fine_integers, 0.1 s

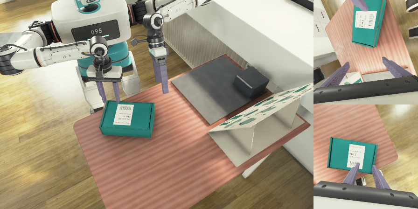R 409 -22 872, 13 -5 -99, -40 -92 0, 49. L 443 203 917, 45 -4 -89, -89 8 -46, 128. Base. Camera 1029 -5 1608, -57 18 -80, 33 94 -3
40937,-2202,87245,30435,-6328,2196,4947,44270,20251,91724,-18761,20491,-4902,12799,0,0,0

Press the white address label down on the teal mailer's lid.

38689,-6924,88744,30352,-6301,2189,8947,44263,20253,91706,-18762,20488,-4889,12799,-14,0,1
